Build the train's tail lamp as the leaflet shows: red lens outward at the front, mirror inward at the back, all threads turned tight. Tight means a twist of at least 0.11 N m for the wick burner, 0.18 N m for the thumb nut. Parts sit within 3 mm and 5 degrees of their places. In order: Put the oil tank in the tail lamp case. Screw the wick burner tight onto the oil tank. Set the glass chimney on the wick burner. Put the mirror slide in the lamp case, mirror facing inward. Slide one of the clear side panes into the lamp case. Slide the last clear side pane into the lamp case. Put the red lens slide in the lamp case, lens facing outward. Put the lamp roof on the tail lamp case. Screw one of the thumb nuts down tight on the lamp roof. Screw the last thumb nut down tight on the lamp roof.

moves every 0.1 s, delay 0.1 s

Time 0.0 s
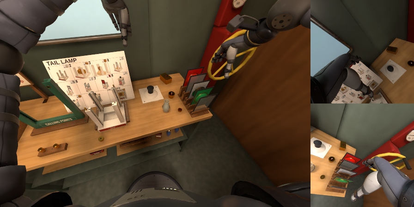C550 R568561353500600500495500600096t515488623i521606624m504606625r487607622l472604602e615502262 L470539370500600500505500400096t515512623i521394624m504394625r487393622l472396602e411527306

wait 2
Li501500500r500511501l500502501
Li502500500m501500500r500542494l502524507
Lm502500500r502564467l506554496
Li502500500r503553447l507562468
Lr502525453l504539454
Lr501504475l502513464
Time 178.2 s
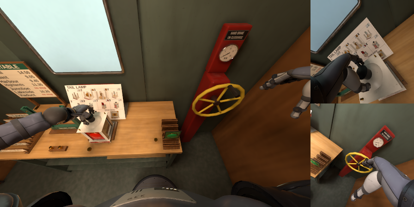C550 R596561307500600500495500600096t515488623i521606624m504606625r487607622l472604602e636568240 L398637338494600504506504400063t515493624i524415625m506414625r490459565l478460558e361564246

L503477500m500510501
L514474498m500505500
L533484495499501500500t500496500i500505500m500504500
L546499494499501499500t500497500
L550511495t500497500e507516527
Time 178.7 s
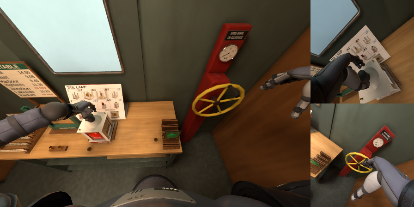C549 R596561307500600500495500600096t515488623i521606624m504606625r487607622l472604602e636568240 L408628337495600504505504400048t515485625i524422626m506423625r490460566l479461560e361563247

L549519495499501499500t500497499i500503499m500502499
L548521495t500489498i499506499m500506498r500500498l500500498
L547524493499501499500t500499500i499500500m501500500r500500499l501500500
L547524493r499500500l501500500
L547524493500501499500i500497500m500497501r500500501l500500501
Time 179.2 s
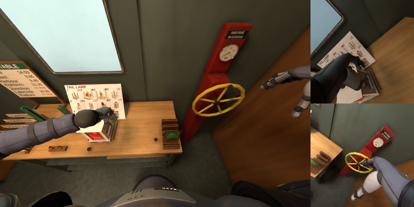C550 R596561307500600500495500600096t515488623i521606624m504606625r487607622l472604602e636568240 L434638333496600502504503400037t515478624i523427625m506427625r490460565l479461559e368575262

L547524494
L547524494499501500500e529530526
L547524494499501500500e532529525
L547524494500501499500e534529521
L547524493500501499500e536529517
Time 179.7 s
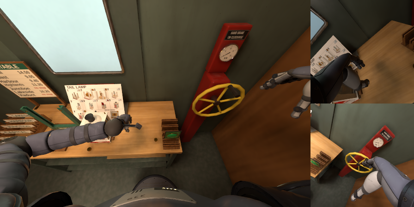C550 R596561307500600500495500600096t515488623i521606624m504606625r487607622l472604602e636568240 L459652330497600502502502400042t515482625i523425625m506425625r490460566l479461560e383592276

L546523494499501499500e538527515
L546524493e539526513
L546526494500501499500e540525510
L545528494500501499500e540523507
L541530495e539521503
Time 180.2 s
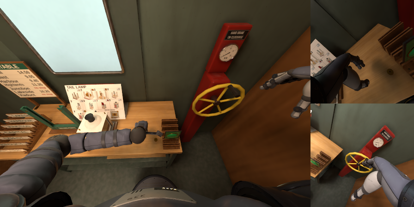C550 R596561307500600500495500600096t515488623i521606624m504606625r487607622l472604602e636568240 L484665327499600501501501400042t515482625i523425625m506425625r490460566l479461560e403606284

L537534495500501499500e537519500
L529534496
L518531497
L509522498
L502510499
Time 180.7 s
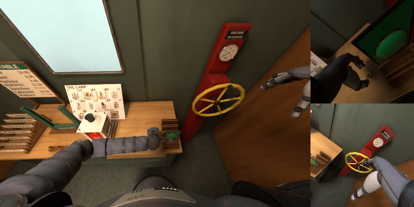C550 R596561307500600500495500600096t515488623i521606624m504606625r487607622l472604602e636568240 L500682324499600500500500400042t515482625i523425625m506425625r490460566l479461560e421616284

L500502500
L499500500
L500500500499500500500
hold
hold
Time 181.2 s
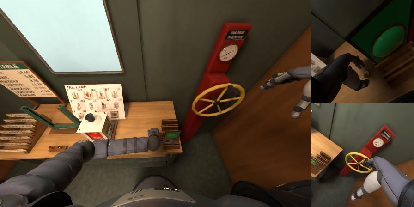C550 R596561307500600500495500600096t515488623i521606624m504606625r487607622l472604602e636568240 L500684324500600500500500400042t515482625i523425625m506425625r490460566l479461560e422617283

L499507500
L498514500t500496500i500503500m500504500
L499515499500501500500t500495499i500501500m500502499
L500510500t500490499i500503500m500504499r500500498l500499498
L500505500t500499500i500499500m501500500r499500500l501500500
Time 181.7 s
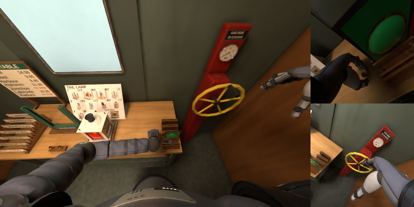C550 R596561307500600500495500600096t515488623i521606624m504606625r487607622l472604602e636568240 L500689324500600500499500400036t515478624i523426625m506427625r490460566l479461560e423618282

Lt500496499i500502500m500502500r500500499l500500499
Lt500503501m500501501r500500501l500500501
Lt500497500i500501500m500501500
Lt500500501i500502501m500502501
L499501500t500496500i500504500m500505500
Lt500496500
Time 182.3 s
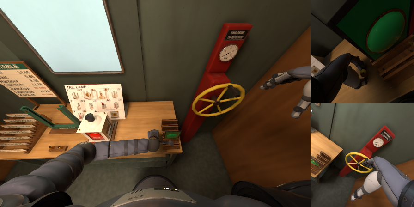C550 R596561307500600500495500600096t515488623i521606624m504606625r487607622l472604602e636568240 L500689324500600500499500400030t515474624i523428626m506430625r490460566l478461560e423619282

L500500500t500495500i500506500m500505500
Lt500496500m500505500
Lt500496500i500504500m500505500
Lt500501500i500506500m500500499
Lt500497499i500502499m500502499
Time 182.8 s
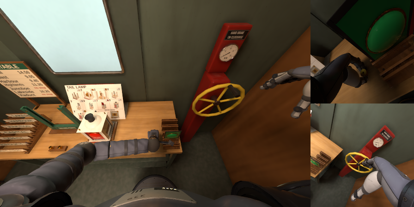C550 R596561307500600500495500600096t515488623i521606624m504606625r487607622l472604602e636568240 L500690324500600500499500400021t515471625i523435626m506436626r490460566l478461560e423619282

Lt500491497i500504499m500504498r500500498l501500499
Lt501484496i499504498m500507498r500500497l501500497
Lt501488497m500505499
Lr500500497
Lt501491498m500506498r500500497l501500498
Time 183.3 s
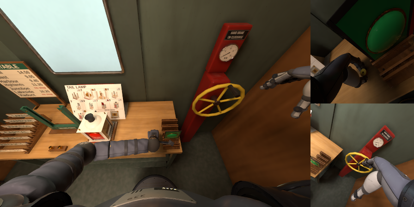C550 R596561307500600500495500600096t515488623i521606624m504606625r487607622l472604602e636568240 L500690324500600500499500400019t515469624i523435625m506436625r490460563l479461557e423619282

Ll501499498
Lr500500497l500500498
Lt501490497l500500498
Lr500499497l500500498
hold
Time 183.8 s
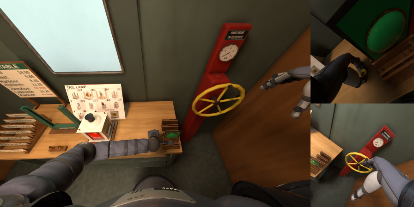C550 R596561307500600500495500600096t515488623i521606624m504606625r487607622l472604602e636568240 L500690324500600500499500400019t515470624i523436625m507436625r490460559l479460554e423619282

L498498500r500499498l500499498e498497503
L491488503e489493505
L482476506e479489505
L470470510500499499500r499499499l500499499e468484504
L460471513e462480502
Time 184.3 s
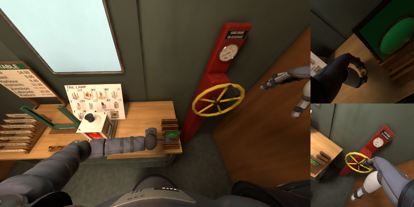C550 R596561307500600500495500600096t515488623i521606624m504606625r487607622l472604602e636568240 L494683326500600500499500400019t515470624i523436625m507436625r490459557l478459552e419616283

L455472515500499500500t502488497i500505499e459477500
L455473515t502486496i499506498m499507497r500498499e461475498
L455473515e462474496
L455473516500499500500i499507498m499508497e463473493
L455473515m500507497e465472491
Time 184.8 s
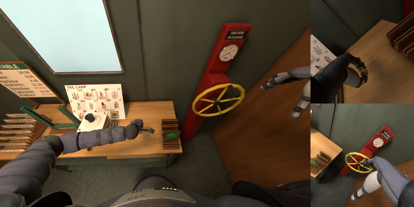C550 R596561307500600500495500600096t515488623i521606624m504606625r487607622l472604602e636568240 L471668334500600500500500400018t516469624i523436625m506437625r490457556l478458551e398603283

L454473515e467471490
L454473515e469471488
L455473515500499500500e472472486
L455473515t501488497i499505499m500506498e475472485
L455473515e477472484
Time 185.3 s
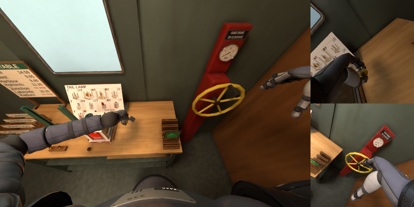C550 R596561307500600500495500600096t515488623i521606624m504606625r487607622l472604602e636568240 L446653342501600500502500400018t516470624i524436625m506437625r490457556l478458551e380588276

L455473515500499500500t500488497e480473484
L454474515
L454475516
L455479515
L463491512500499501500
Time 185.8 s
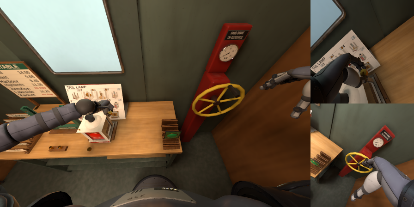C550 R596561307500600500495500600096t515488623i521606624m504606625r487607622l472604602e636568240 L422640351501600500503500400018t516470624i524436625m506437625r490457556l478458551e370575268

L474503508
L487506504t501486496i499506498m500507497
hold
hold
hold
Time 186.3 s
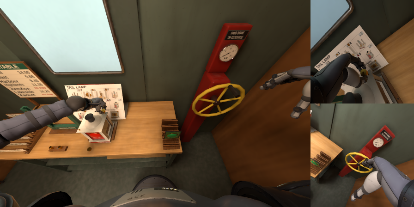C550 R596561307500600500495500600096t515488623i521606624m504606625r487607622l472604602e636568240 L412640353500600500504500400018t515470624i524436625m507437625r490457556l478458551e368572264

hold
hold
L501501500
hold
hold
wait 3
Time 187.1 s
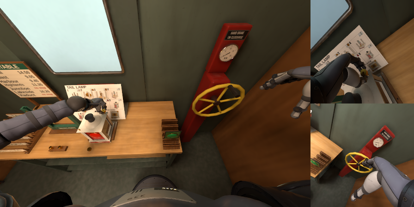C550 R596561307500600500495500600096t515488623i521606624m504606625r487607622l472604602e636568240 L412640353500600500504500400018t515470624i524436625m507437625r490457556l478458551e368572265

L499501499
L499503499
L500504500
L500504500
L500505500
L500505500
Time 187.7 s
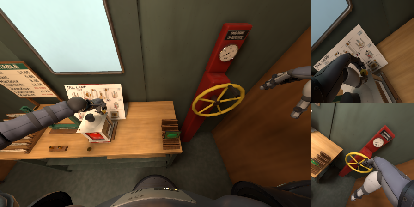C550 R596561307500600500495500600096t515488623i521606624m504606625r487607622l472604602e636568240 L412642353500600500504500400018t515470624i524436625m507437625r490457556l478458551e368573265

L500505500
L500505500
hold
L501501499
hold
hold
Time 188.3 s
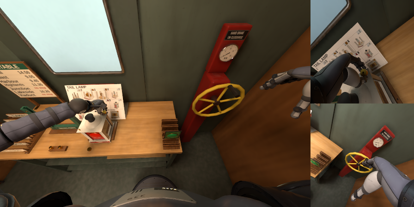C550 R596561307500600500495500600096t515488623i521606624m504606625r487607622l472604602e636568240 L412644353500600500504500400018t515469624i524436625m507436625r490457556l478458551e368574265

L501501499499513499500e497489500
L501502499499527499500
L500502499500532500500
L500502499500532500500t503486496m499508497
L500502499500531500500
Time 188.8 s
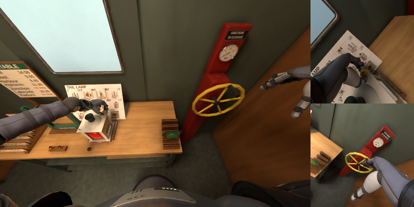C550 R596561307500600500495500600096t515488623i521606624m504606625r487607622l472604602e636568240 L412644353500600500468500405018t515469624i524436625m506436625r490457556l478458551e367569265

L500502500500530500500
L500502500500530500500
L501502499499534500500e508514510
L501502499499540500500e514525515
L501502499499544499500
